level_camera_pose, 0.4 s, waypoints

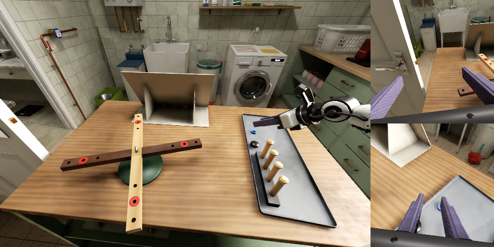R 323 396 495, -34 69 64, 88 0 47, 36. L -492 170 159, -11 42 90, 99 0 12, 128. Base. Camera 501, 0 63 78, 100 0 0
R581599374466569564588500547036 L377542290489542590599500512128 B500500500

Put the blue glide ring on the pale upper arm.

R587607379464566566587499549036 L377543290489542590599500512128
